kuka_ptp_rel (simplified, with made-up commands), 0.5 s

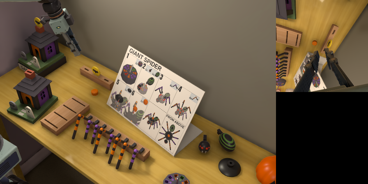R joints -40 35 -39 87 4 57 64, 600 47 218, 17 -28 -95, 85 52 0, 22. Torso joints 337. Base. Camera -306 -869 1131, 61 40 -68, 55 -84 0

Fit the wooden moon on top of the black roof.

PTP_REL {A1 8.12, A2 14.42, A3 -1.18, A4 -19.56, A5 6.46, A6 11.56, A7 14.11}
